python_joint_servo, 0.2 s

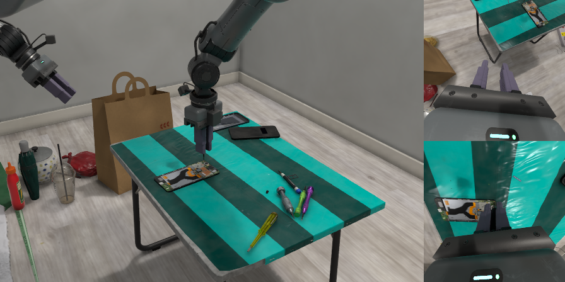R joints 3 80 -54 114 -45 -28 -127, 223 -415 48, 0 0 -100, 81 -58 0, 13. L joints 44 41 -87 113 -34 -16 -134, 319 -19 137, 3 -69 -72, -100 -4 0, 29. Torso joints 159. Base. Camera -843 -553 637, 88 10 -47, 11 -99 0
right.servo_j([0.053, 1.389, -0.936, 1.987, -0.790, -0.488, -2.217])
right.gripper.move(0.013)
left.servo_j([0.771, 0.724, -1.514, 1.971, -0.585, -0.278, -2.347])
left.gripper.move(0.029)
torso.move(0.159)
base.move(0.000, 0.000, 0.000)

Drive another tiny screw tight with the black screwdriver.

right.servo_j([0.053, 1.391, -0.935, 1.993, -0.793, -0.489, -2.213])
right.gripper.move(0.000)
left.servo_j([0.771, 0.723, -1.514, 1.972, -0.586, -0.278, -2.346])
